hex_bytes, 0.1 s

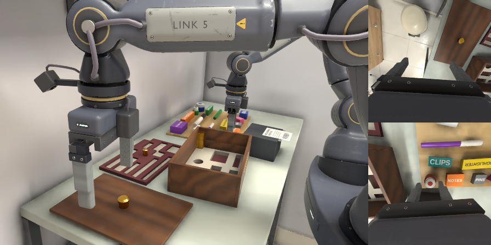R 184 353 913, 0 100 0, 29 0 96, 44. L -105 239 380, 0 100 0, 26 0 96, 110. Base. Camera 416, 2 35 94, 100 -5 0

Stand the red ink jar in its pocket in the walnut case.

7FD8088367FF7FE80E987800800800800800800000800800800
